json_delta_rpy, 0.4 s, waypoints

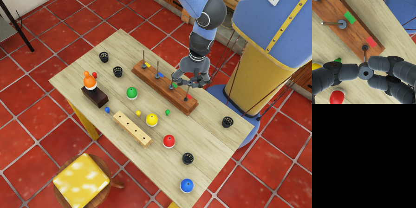R 534 -40 173, 0 0 -100, -82 57 0, 11, tips 0 -18 158, 15 14 160, -15 16 160. Base. Camera 981 292 992, -30 -36 -88, -80 60 2

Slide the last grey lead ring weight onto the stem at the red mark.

{"arm": {"position": {"x": -0.1, "y": -0.2, "z": -52.1}, "grip": 0.00, "thumb": {"thumb_x": 0.0, "thumb_y": 4.7, "thumb_z": -1.9}, "index": {"index_x": 0.0, "index_y": -3.6, "index_z": -1.6}, "middle": {"middle_x": 0.0, "middle_y": -5.2, "middle_z": -2.5}}}
